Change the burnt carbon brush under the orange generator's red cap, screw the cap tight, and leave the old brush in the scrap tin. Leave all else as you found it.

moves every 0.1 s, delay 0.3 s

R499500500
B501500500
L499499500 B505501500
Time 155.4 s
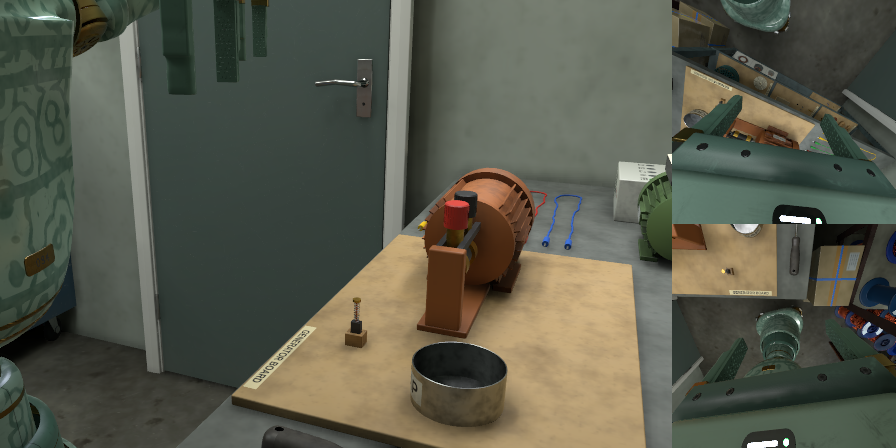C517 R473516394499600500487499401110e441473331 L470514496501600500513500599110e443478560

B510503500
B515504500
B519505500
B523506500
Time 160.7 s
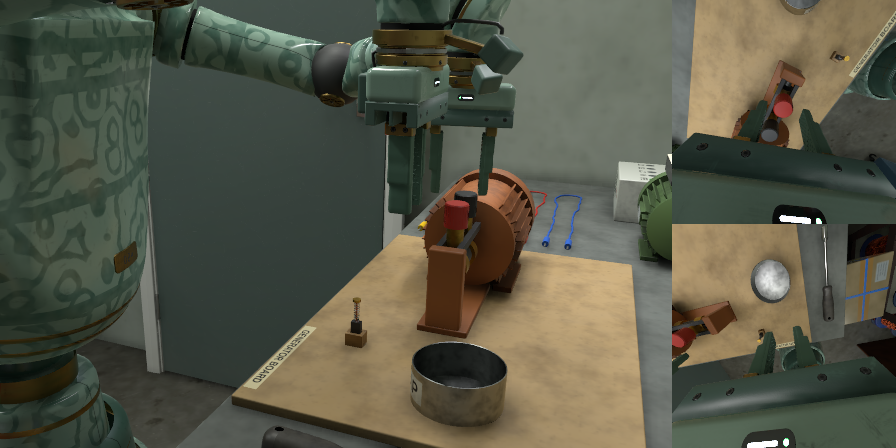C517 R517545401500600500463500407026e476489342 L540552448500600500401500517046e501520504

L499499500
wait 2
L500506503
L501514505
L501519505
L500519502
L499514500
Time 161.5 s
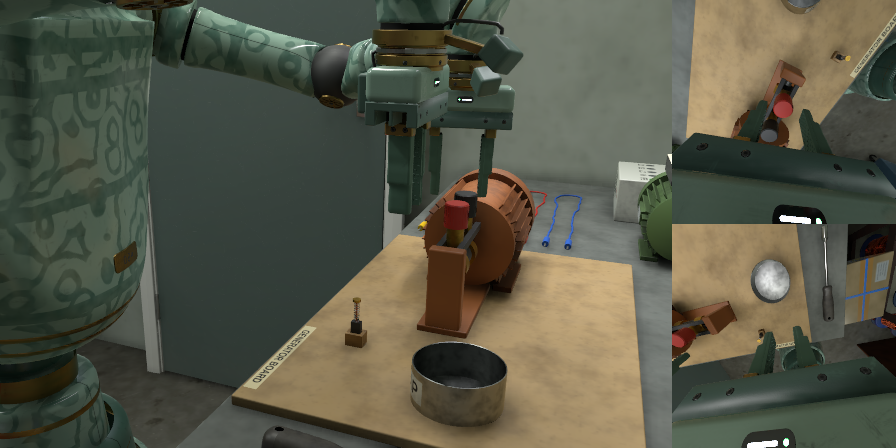C517 R517545401500600500463500407026e476489342 L540554449500600500401500517046e501523505

L499508499
L499503500
hold
hold
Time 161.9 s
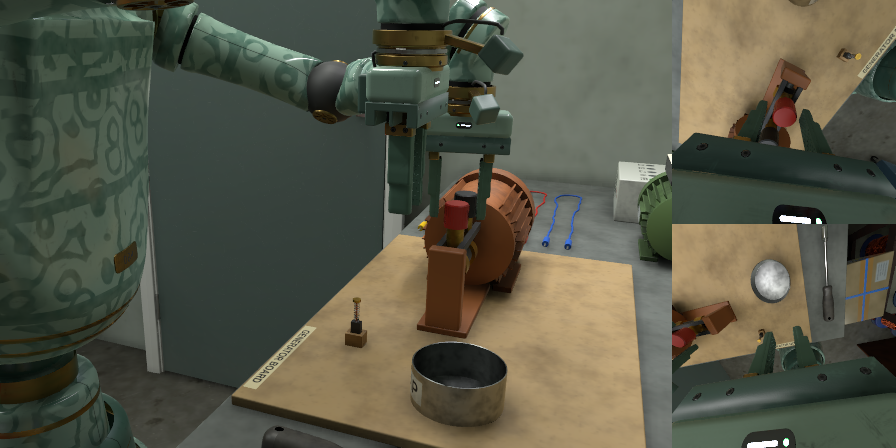C517 R517545401500600500463500407026e476489342 L540561450500600500401500517046e499528505

L500500500500500500460
L500500500500500500460
L500499500500500500461
hold
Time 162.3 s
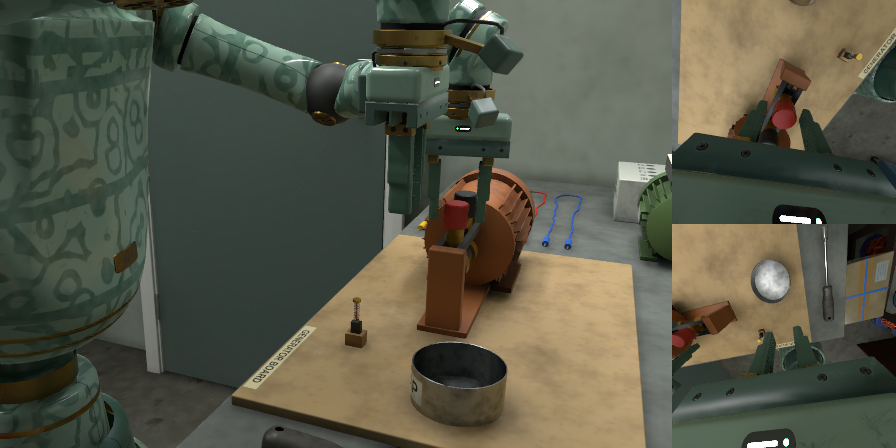C517 R517545401500600500463500407026e476489342 L540561450500600500401500517039e499528505

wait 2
L500499500500487500500
L500499500500471500500
L500499500500457500500
L500499500501449500500
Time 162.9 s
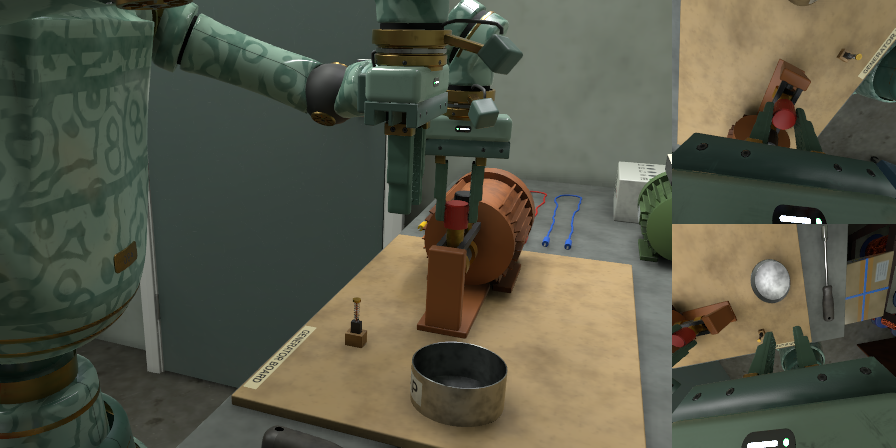C517 R517545401500600500463500407026e476489342 L540561450500600500401500511029e499527505

L500499500501444501500e503489505
L500499500501444501500
L500499500501444501500
L500500500500444501500
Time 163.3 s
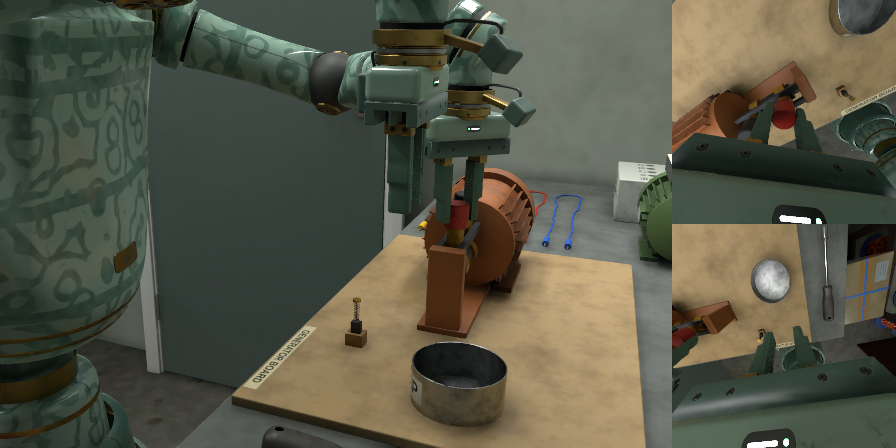C517 R517545401500600500463500407026e476489342 L540561450500600500417500444029e500523508

L500500500500443501500
L500500500500444501500
L500500500500444501500
L500500500500444502500
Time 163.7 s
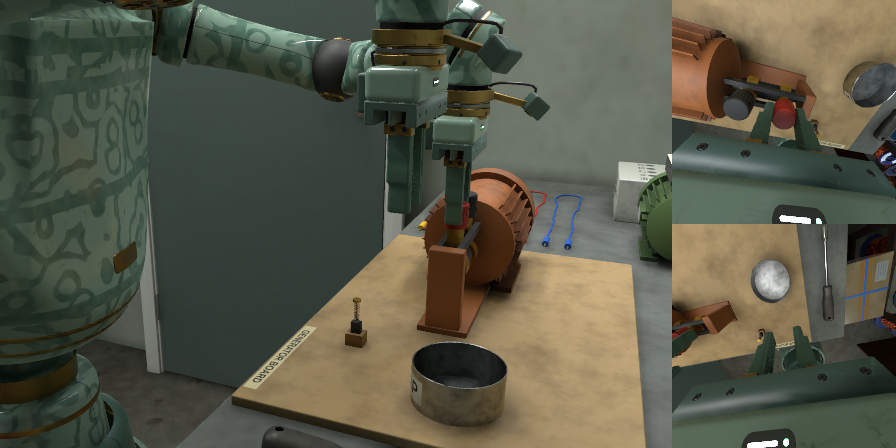C517 R517545401500600500463500407026e476489342 L540561450501600500484500401029e502518510

L499500500500443502500
L499500500500443501500
L499500500500443501500
L499500500500444501500
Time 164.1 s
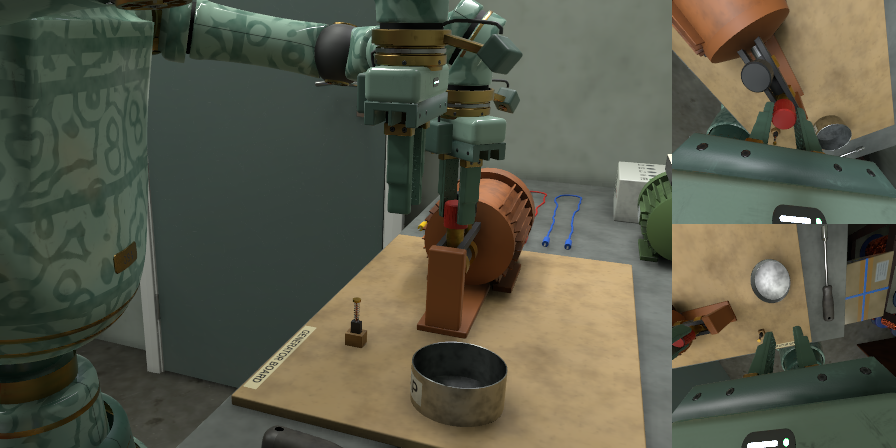C517 R517545401500600500463500407026e476489342 L540561450501600500560500420029e503512511

L499500500500444501500e501491500
L499501500500443501500
L499501500500443501500
L499501500500443502500
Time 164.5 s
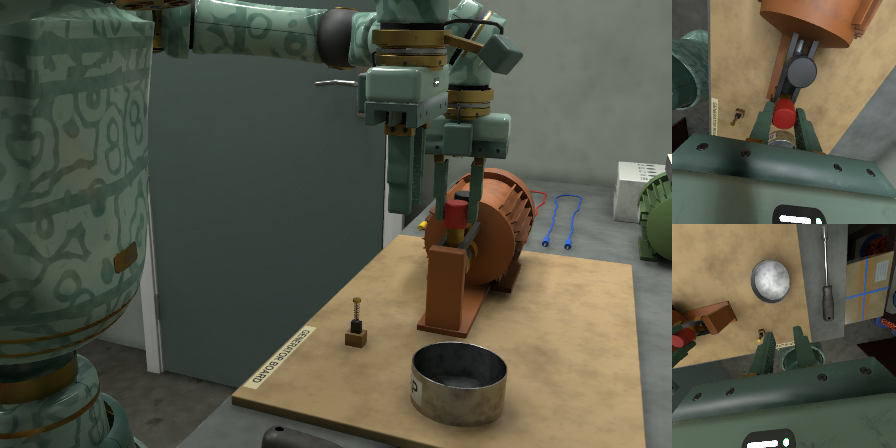C517 R517545401500600500463500407026e476489342 L540561450501600500599499490029e503507512

L499501500500443502500
L499501500500443501500
L499501500500443501500
L499501500500443501500
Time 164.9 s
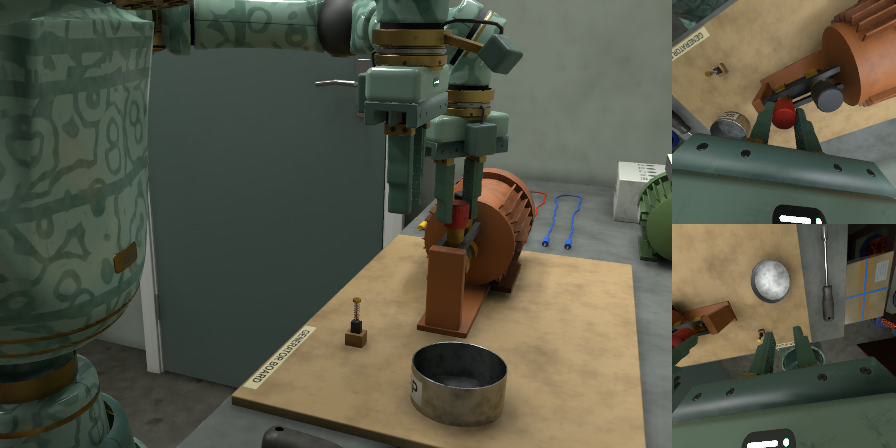C517 R517545401500600500463500407026e476489342 L540561450501600501575499566029e504501511

L499501500500443501500
L499501500500444501500
L499502501500444501500
L499502501500443501500
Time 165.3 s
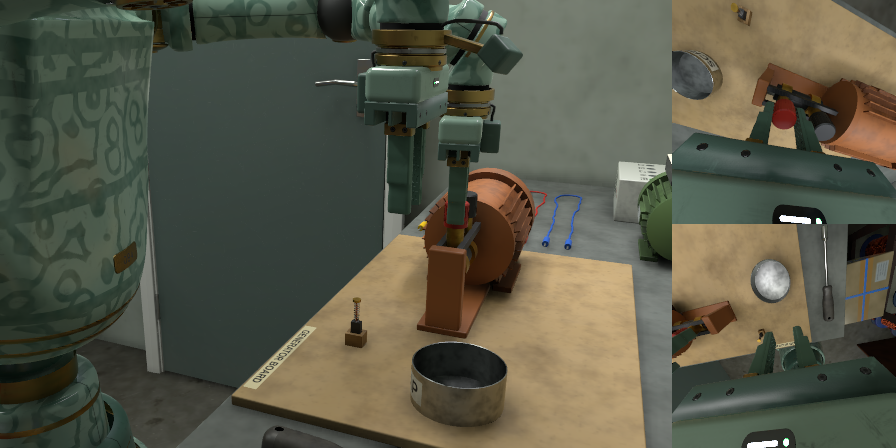C517 R517545401500600500463500407026e476489342 L540560450501600501503499600029e503496511

L499502501500444501500
L499502501500444501500
L499502500500443501500
L498502500500446501500e497481492
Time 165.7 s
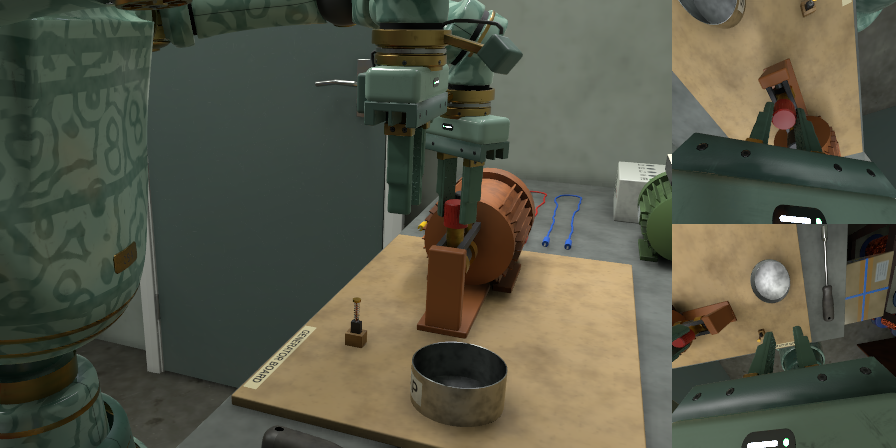C517 R517545401500600500463500407026e476489342 L540560450501600501429500571029e503490509

L498503500500457501500e494468481
L498503501500469501500
L499503501501483500500
hold
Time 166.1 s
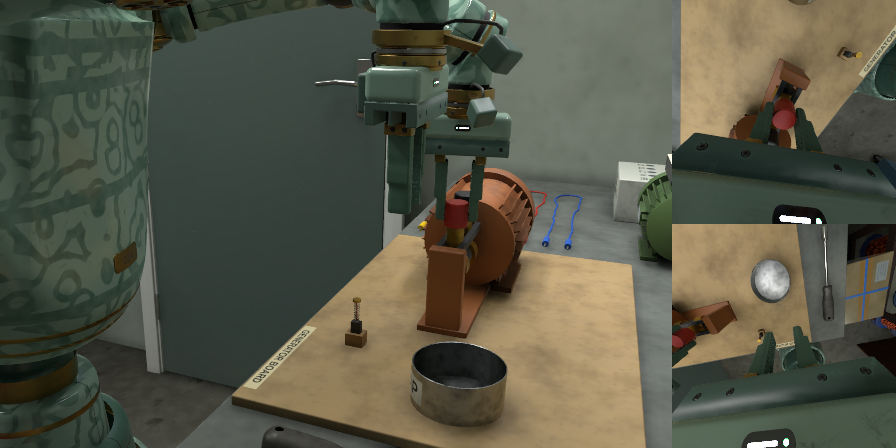C517 R517545401500600500463500407026e476489342 L540560450500600500400500504029e501480505

hold
hold
L499503501501501501514
hold
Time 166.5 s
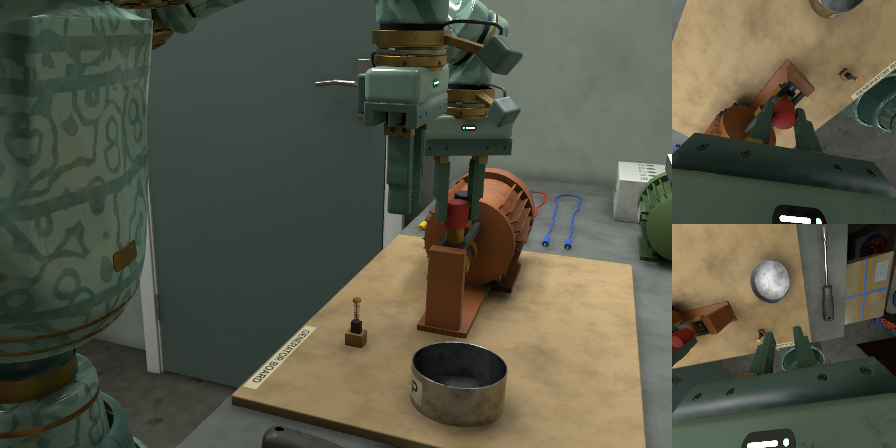C517 R517545401500600500463500407026e476489342 L540560449501600499401500488029e500474500

hold
hold
L499499500500503499500
L499499500500514499500
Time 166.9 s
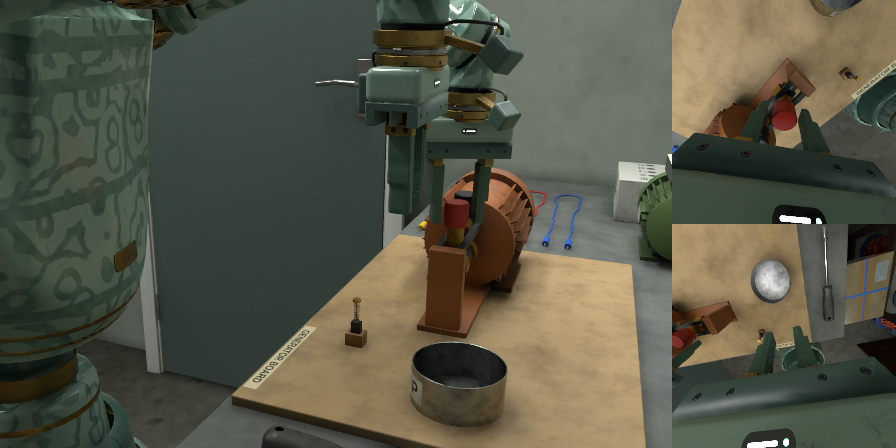C517 R517545401500600500463500407026e476489342 L540561450499600500401499489043e500474500

L499499500500527500500
L499499500500542500500
L500500500499551500500e506520513
L500500500499556500500
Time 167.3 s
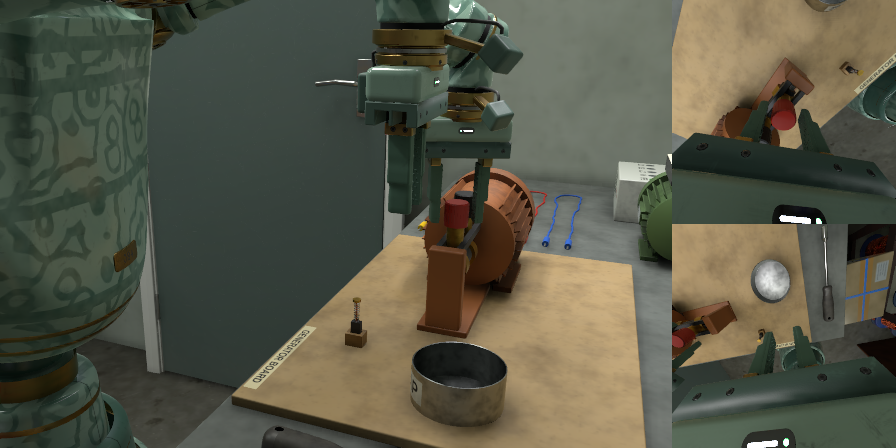C517 R517545401500600500463500407026e476489342 L540561450500600500400500508043e500476501

L500500500500556500500
L499499500500557500500
L499499500499556500500
L499499500499556500500
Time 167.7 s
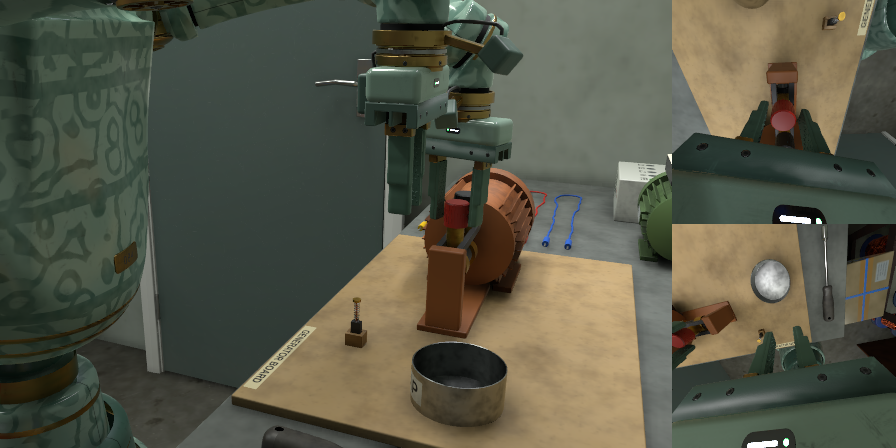C517 R517545401500600500463500407026e476489342 L540561450500600500435500576043e502483506

L500500500500556500500
L500500500500556500500
L499500500499556500500
L499499500499557499500
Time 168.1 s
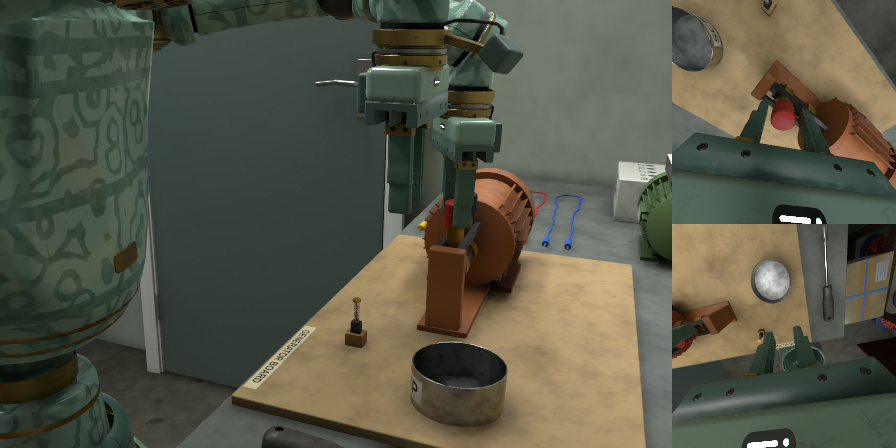C517 R517545401500600500463500407026e476489342 L540561450500600500511500599043e503490509

L499499500500557499500e500511503
L500500500500557500500
L500500499500556500500
L500500500499556500500
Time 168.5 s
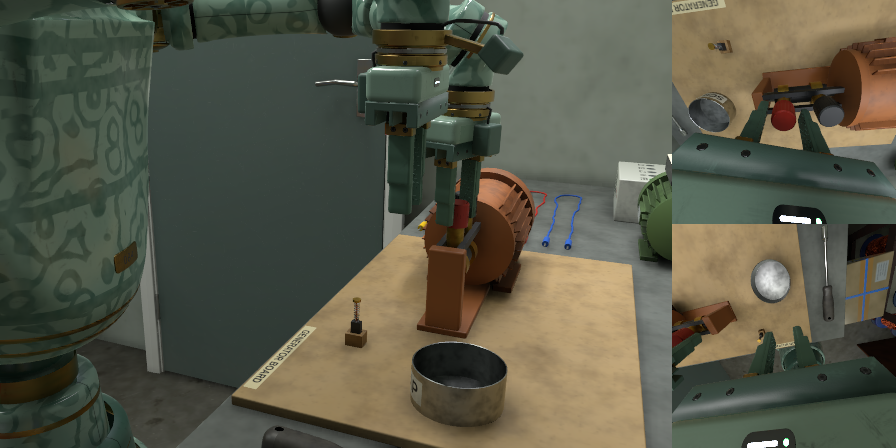C517 R517545401500600500463500407026e476489342 L540561450500600500580500560043e503496511

L499499500499556500500
L499500500500557499500
L499499500500556499500
L499499500500557499500
